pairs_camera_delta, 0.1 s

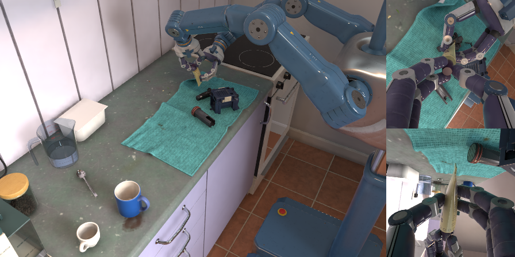R 25 -220 1470, -54 81 -24, 83 47 -29, 12, tips 0 -14 145, 12 15 145, -12 14 145. L 5 -251 1396, 25 43 87, 95 -27 -14, 2, tips 0 9 145, 12 -12 147, -12 -7 146. Camera 1835, 1 -76 -65

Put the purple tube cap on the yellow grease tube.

R: position x=+0 y=+0 z=+0 rotation rx=+0.1 ry=-0.1 rz=+0.0 grip=-12 thumb thumb_x=+0 thumb_y=+22 thumb_z=-11 index index_x=+0 index_y=-16 index_z=-6 middle middle_x=+0 middle_y=-15 middle_z=-6 | L: position x=+1 y=+3 z=+0 rotation rx=+6.3 ry=+11.5 rz=+23.3 grip=-2 thumb thumb_x=+0 thumb_y=-8 thumb_z=-4 index index_x=+0 index_y=+8 index_z=-3 middle middle_x=+0 middle_y=+4 middle_z=-2
